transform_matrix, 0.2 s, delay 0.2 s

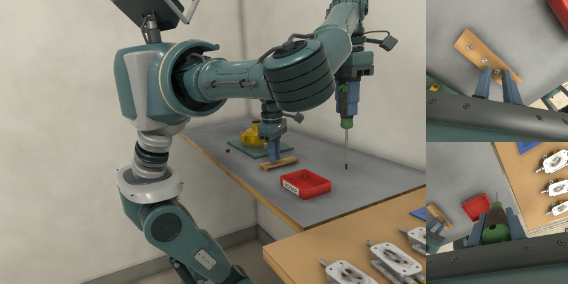R 319 -418 229, -2 -1 -100, -32 -95 2, 32. L 326 -139 35, 0 -1 -100, -92 -40 1, 20. Base. Camera -234 -866 380, 41 87 -29, 88 -45 -11
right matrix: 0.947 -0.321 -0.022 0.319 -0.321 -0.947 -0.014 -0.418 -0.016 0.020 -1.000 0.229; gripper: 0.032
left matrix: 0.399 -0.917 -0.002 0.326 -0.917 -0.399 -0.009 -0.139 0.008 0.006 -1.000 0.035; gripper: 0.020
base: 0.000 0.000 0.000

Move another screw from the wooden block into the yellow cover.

right matrix: 0.947 -0.321 -0.022 0.319 -0.321 -0.947 -0.014 -0.418 -0.016 0.021 -1.000 0.230; gripper: 0.000
left matrix: 0.400 -0.916 -0.002 0.326 -0.916 -0.400 -0.009 -0.139 0.008 0.006 -1.000 0.029
